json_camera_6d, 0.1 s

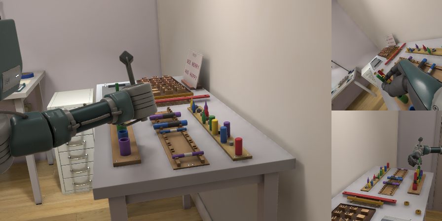R -133 -42 962, -71 10 70, 66 -25 71, 0, tips 15 37 124, 16 57 125, 7 45 63, -10 43 56, -22 42 51. Base. Camera 1177, -7 -95 -30
{"arm": {"position": [-0.133, -0.042, 0.962], "rotation": [-0.248, -0.962, -0.113, 0.658, -0.252, 0.710], "gripper": 0.000, "thumb": [0.015, 0.037, 0.124], "index": [0.016, 0.057, 0.125], "middle": [0.007, 0.045, 0.063], "ring": [-0.010, 0.043, 0.056], "little": [-0.022, 0.042, 0.051]}, "base": [0.000, 0.000, 0.000]}

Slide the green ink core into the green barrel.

{"arm": {"position": [-0.132, -0.037, 0.963], "rotation": [-0.248, -0.962, -0.112, 0.658, -0.253, 0.709], "gripper": 0.000, "thumb": [0.016, 0.043, 0.122], "index": [0.017, 0.050, 0.122], "middle": [0.006, 0.045, 0.063], "ring": [-0.010, 0.044, 0.056], "little": [-0.021, 0.041, 0.051]}, "base": [0.000, 0.000, 0.000]}
